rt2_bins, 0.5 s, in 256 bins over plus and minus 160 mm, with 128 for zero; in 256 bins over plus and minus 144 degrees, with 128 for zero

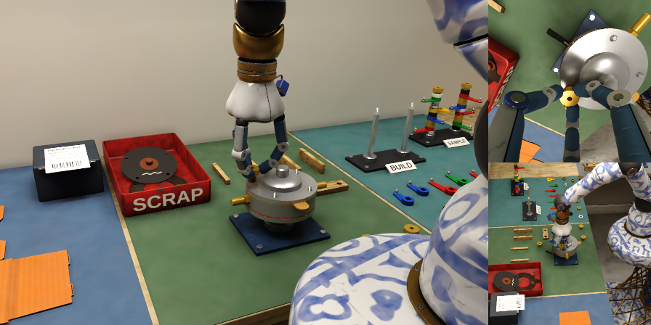R 468 -7 118, 0 0 -100, -100 9 0, 19, tips 0 -17 146, 17 5 145, -12 12 146. Base. Camera -65 379 429, 75 -52 -42, -56 -83 3

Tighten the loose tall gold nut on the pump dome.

0 129 128 128 128 128 121 254 128 131 126 124 128 125 130 124 125 128 128 128
